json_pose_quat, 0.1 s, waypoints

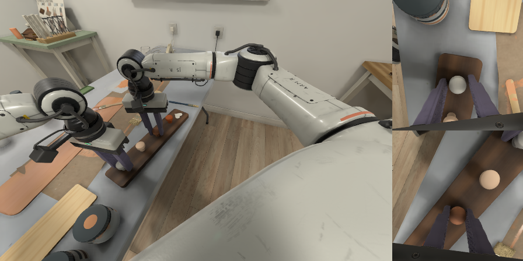R 519 -80 41, 0 0 -100, 50 87 0, 30. L 436 67 41, 0 0 -100, 68 73 0, 42. Base. Camera 137 -40 440, 57 -34 -75, -51 -86 0
{"right": {"position": [0.519, -0.080, 0.041], "rotation": [0.002, 0.259, 0.966, 0.000], "gripper": 0.030}, "left": {"position": [0.436, 0.067, 0.041], "rotation": [0.000, -0.365, -0.931, 0.000], "gripper": 0.042}, "base": [0.000, 0.000, 0.000]}

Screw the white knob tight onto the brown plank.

{"right": {"position": [0.518, -0.080, 0.041], "rotation": [0.002, 0.576, 0.818, -0.001], "gripper": 0.000}, "left": {"position": [0.437, 0.067, 0.042], "rotation": [0.000, -0.045, -0.999, 0.000]}, "base": [0.000, 0.000, 0.001]}
